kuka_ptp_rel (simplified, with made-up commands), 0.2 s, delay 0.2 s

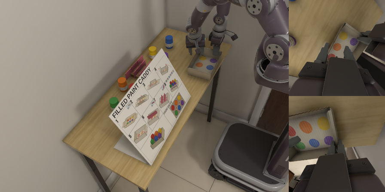R joints -8 44 36 96 5 4 -1, 381 -141 42, -1 1 -100, 8 -100 -1, 11. L joints -23 46 38 69 42 25 -81, 459 -51 85, 1 -32 -95, -91 -38 12, 51. Torso joints 786. Base. Camera 59 952 969, 41 -51 -75, -84 -53 -10

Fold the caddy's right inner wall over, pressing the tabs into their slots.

R: PTP_REL {A1 0.04, A2 -0.08, A3 0.13, A4 -0.07, A5 0.14, A6 0.01, A7 -0.18}
R: GRIP(0.3)
L: PTP_REL {A1 -1.11, A2 3.79, A3 -1.50, A4 -5.28, A5 0.12, A6 2.92, A7 -4.78}
L: GRIP(53.7)
